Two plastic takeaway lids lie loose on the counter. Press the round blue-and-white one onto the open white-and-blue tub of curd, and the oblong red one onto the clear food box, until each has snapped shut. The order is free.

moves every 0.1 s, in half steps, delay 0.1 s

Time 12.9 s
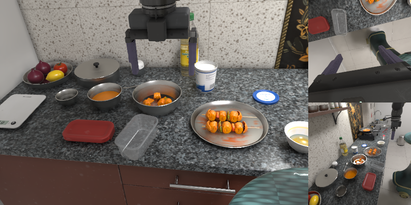C534 R502565377500600500598500482110e546471322

hold
R490508507502494500500
R477520515504484500500
R461534526508474500500
R450542535510468499500
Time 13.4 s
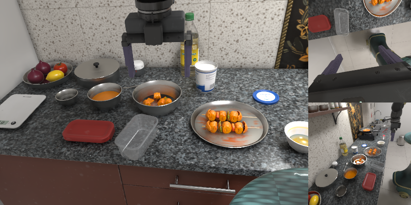C534 R497569380500600503600500493110e542473326

R446546537510466499500
R444546537510466501500
R444546537510464503500
R446546537510464503500
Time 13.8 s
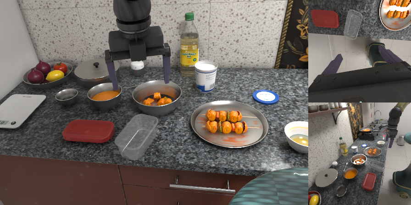C534 R486579388498599510598500519110e534480334

R446546539510464503500
R446546537510464503500
R446546537510464505500
R446546537510466505500
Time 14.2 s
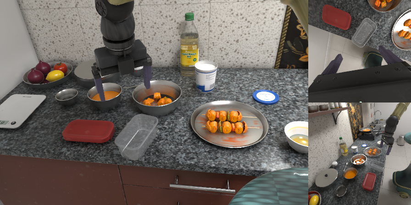C534 R474589396492598516590500544110e527489343

R446546539510466505500
R446546539510464507500
R446546539508464508500
R446546537508464508500
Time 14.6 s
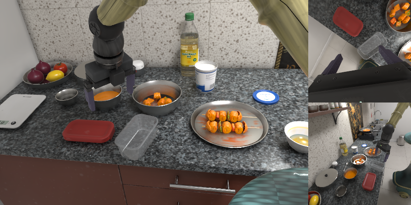C534 R464598404484597519577500564110e523496349

R446546537508464508500
R446546537507466510500
R446546537507466510500
R448548539507464510500
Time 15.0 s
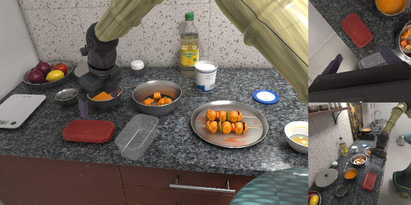C534 R452608412474595518558500582110e520509360

R448550535505464510500
R452556533505464512500
R456560531505464512500
R460562528503466512500
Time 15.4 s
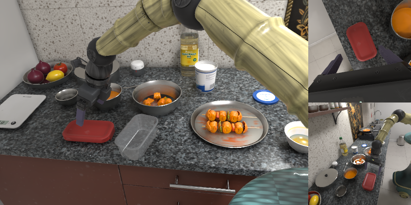C534 R440621420462592512530500595110e519533372

R467560524502474508500
R477556517502488504500
R484538509500496502500
R492516502
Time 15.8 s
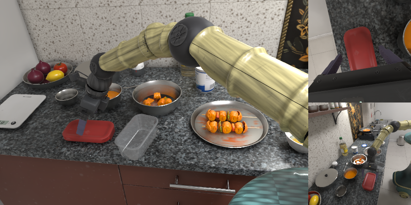C534 R434633424457590508518500598110e517551375

hold
hold
hold
hold
R504510498
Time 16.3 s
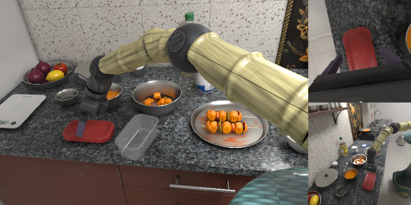C534 R434633424457590508518500598110e516551374

R508522496
R506532496
R502534498
R500532498
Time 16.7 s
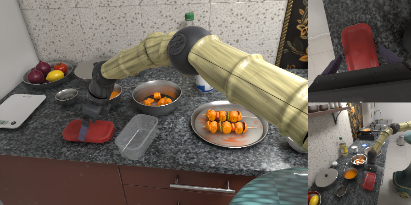C534 R435639424457590508519500598110e517554375

R500524498
R502512500
hold
hold
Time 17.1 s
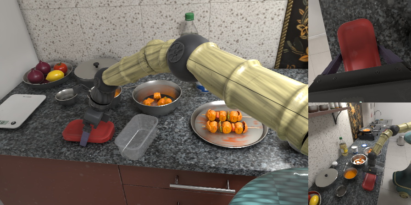C534 R435643424457590508518500598110e516557375

R500498500502500500484
hold
hold
R500500498
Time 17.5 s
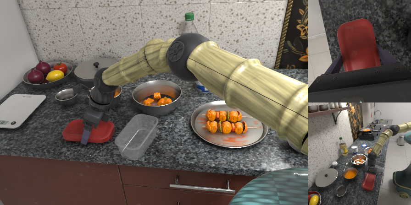C534 R435642424457590508519500598097e516556375

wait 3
R500476500
R500452500500502500500
R500446500500514500500
R500456500498526500500
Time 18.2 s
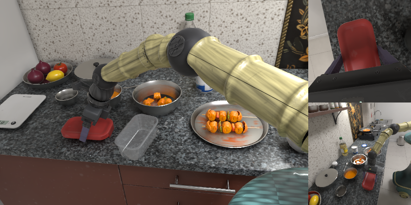C534 R435636424457590509520499598097e517549374

R500464498498534500500
R500468500500536500500
R502468500502538500500
R504468500500538500500
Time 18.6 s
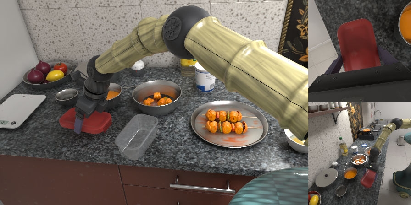C534 R435629424460590519544500590097e513538369

R510470499500538500500
R516474499500538498500
R520478499500538498500
R524484497500536500500
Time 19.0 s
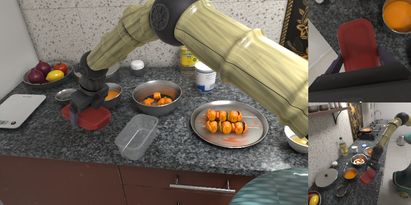C534 R438623423468590529568500574097e508529362

R528492496500536500500
R532496498502538500500
R530500498500538498500
R530500496500538500500
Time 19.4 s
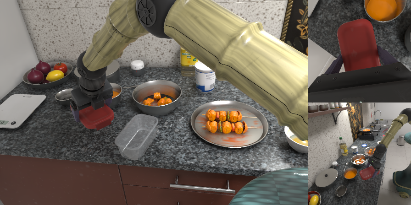C534 R444621423477590538585500552097e503524354

R530502498500538500500
R530502498500538500500
R530502496500538498500
R530502496500536498500
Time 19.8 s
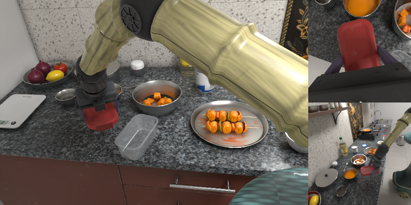C534 R450622423488590542597500526097e498524348

R530502496500538500500
R532502498500538500500
R532502498500538500500
R530502498500536498500
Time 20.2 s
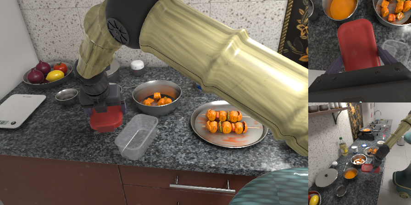C534 R457622422501590544600500498097e494525344

R530502498500536498500
R530500496502538500500
R530500496502538500500
R528502496500534500500
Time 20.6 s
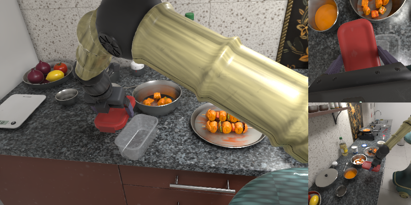C534 R463623421513590542596500471097e491527341

R518502499500522500500
hold
hold
R500498500
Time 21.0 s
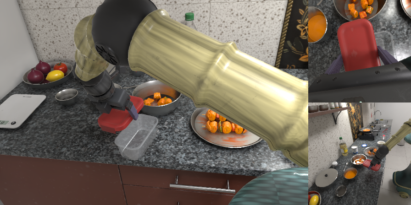C534 R466623421518590540591500458097e490529341

R502498500
R508500494498500500500
R515500483496500498500
R526500472492502498500
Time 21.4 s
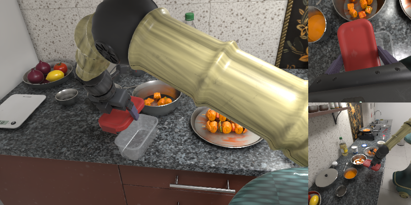C534 R468623420519590539591499458097e491527340

R534500462490502499500
R540502458488502499500
R538500460488502497500
R530502468
